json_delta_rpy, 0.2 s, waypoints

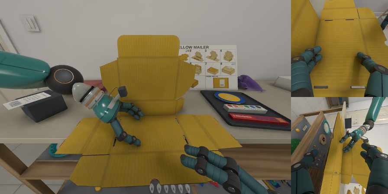R 284 -87 836, 56 80 -20, 14 15 98, 110, tips 0 -64 145, 12 63 147, -12 63 147. L 438 27 822, 5 -71 -70, -100 0 -7, 90, tips 0 54 145, 12 -53 147, -12 -53 147. Base. Head 0 28. Camera 198 0 1061, 88 0 -47, 0 -100 0

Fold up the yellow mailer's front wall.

{"right": {"position": {"x": 19.2, "y": 20.9, "z": -2.1}, "rotation": {"roll": 1.0, "pitch": 2.0, "yaw": -1.5}, "thumb": {"thumb_x": 0.0, "thumb_y": -0.9, "thumb_z": 0.6}, "index": {"index_x": 0.0, "index_y": -0.1, "index_z": 0.0}, "middle": {"middle_x": 0.0, "middle_y": 0.4, "middle_z": -0.1}}, "left": {"position": {"x": -2.8, "y": -0.6, "z": -12.0}, "rotation": {"roll": 0.5, "pitch": 0.5, "yaw": -0.5}, "grip": 0.71, "thumb": {"thumb_x": 0.0, "thumb_y": 0.2, "thumb_z": 0.3}, "index": {"index_x": 0.0, "index_y": 0.2, "index_z": 0.4}, "middle": {"middle_x": 0.0, "middle_y": 0.3, "middle_z": 1.1}}}
